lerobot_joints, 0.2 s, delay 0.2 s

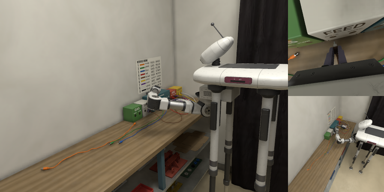R joints -50 102 86 112 100 78 -66, 784 -60 63, 42 0 -91, 1 -100 1, 14. Torso joints 557. Base. Camera -293 1315 668, 61 -75 -26, -78 -62 -7
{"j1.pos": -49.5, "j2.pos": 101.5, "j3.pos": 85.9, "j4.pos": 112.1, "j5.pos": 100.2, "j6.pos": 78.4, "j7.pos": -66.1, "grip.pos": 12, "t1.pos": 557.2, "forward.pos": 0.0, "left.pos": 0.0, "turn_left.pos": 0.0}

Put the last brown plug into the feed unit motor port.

{"j1.pos": -49.3, "j2.pos": 101.4, "j3.pos": 86.1, "j4.pos": 111.4, "j5.pos": 100.4, "j6.pos": 78.3, "j7.pos": -65.8, "grip.pos": 0, "t1.pos": 557.1, "forward.pos": 0.0, "left.pos": 0.0, "turn_left.pos": 0.0}
